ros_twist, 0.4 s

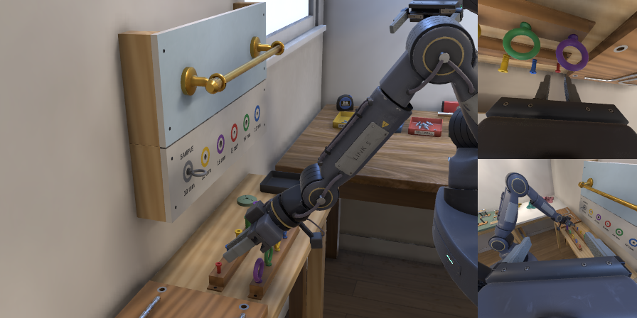R 223 -210 458, 53 77 -35, 82 -58 -2, 110. L 626 144 79, 74 -7 -66, 10 99 0, 28. Camera 519 1079 638, 9 -93 -36, -100 -9 -3

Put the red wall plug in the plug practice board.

right_twist: {linear: {x: 0.000, y: 0.000, z: 0.000}, angular: {x: 0.00, y: 0.00, z: 0.00}}
right_gripper: {position: 0.110}
left_twist: {linear: {x: 0.052, y: -0.004, z: -0.056}, angular: {x: 0.00, y: 0.00, z: 0.00}}
left_gripper: {position: 0.028}
